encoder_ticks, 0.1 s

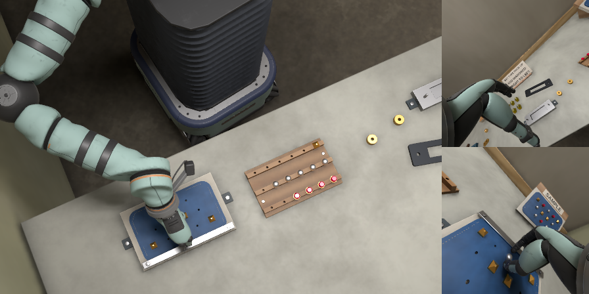R joints 47 77 -49 101 67 -64 73, 552 -378 34, -1 0 -100, 99 -16 0, 10, tips 13 23 104, 13 55 106, 5 37 56. L joints 77 82 -37 118 111 -107 88, 494 264 295, 0 0 -100, -100 0 0, 81, tips 13 10 103, 18 -89 104, 3 -90 105. Torso joints 220. Base. Camera 702 -375 1265, -21 13 -97, 54 84 0
2585,2921,1488,3198,2809,1318,2880,10,13,23,104,13,55,106,5,37,56,2924,2978,1624,3390,3316,831,3049,81,13,10,103,18,-89,104,3,-90,105,220,0,0,2048

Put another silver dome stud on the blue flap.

2586,2920,1488,3198,2809,1318,2880,10,13,23,105,13,55,105,5,36,61,2924,2978,1624,3390,3316,831,3049,81,13,10,103,18,-89,104,3,-90,105,220,0,0,2048
